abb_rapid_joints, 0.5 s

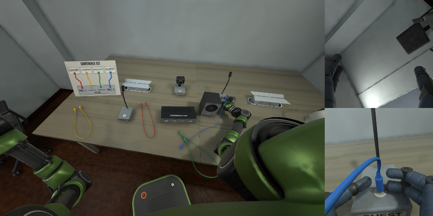R joints 59 27 60 83 -73 5, 588 -723 808, 89 -43 -17, -44 -90 0, 23, tips 0 -20 129, 12 20 130, -12 19 131. L joints 35 26 123 -27 -87 -36, 570 628 1126, 82 57 4, -39 60 -70, 126, tips 0 75 145, 12 -74 147, -12 -74 147. Torso joints 475. Base. Camera 106 -22 1476, 60 -18 -78, -28 -96 0
T_ROB_R: MoveAbsJ [59.4,27.0,60.2,83.2,-73.5,5.2], vmax, fine, tool0;
T_ROB_R: g_MoveTo 22.6;
T_ROB_R: Set_thumb [0.0,-20.3,129.0];
T_ROB_R: Set_index [11.5,19.7,130.3];
T_ROB_R: Set_middle [-11.5,19.2,130.6];
T_ROB_L: MoveAbsJ [35.4,25.7,122.7,-27.0,-87.0,-36.4], vmax, fine, tool0;
T_ROB_L: g_MoveTo 126.1;
T_ROB_L: Set_thumb [0.0,75.2,145.4];
T_ROB_L: Set_index [11.5,-74.1,146.5];
T_ROB_L: Set_middle [-11.5,-74.0,146.5];
Set_torso [475.4];
Set_base [0.0,0.0,0.0];

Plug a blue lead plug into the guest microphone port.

T_ROB_R: MoveAbsJ [59.3,27.1,60.1,83.4,-73.0,5.2], vmax, fine, tool0;
T_ROB_R: g_MoveTo 15.0;
T_ROB_R: Set_thumb [0.0,-16.3,129.0];
T_ROB_R: Set_index [11.5,15.2,130.3];
T_ROB_R: Set_middle [-11.5,14.7,130.6];
T_ROB_L: Set_middle [-11.5,-74.1,146.5];
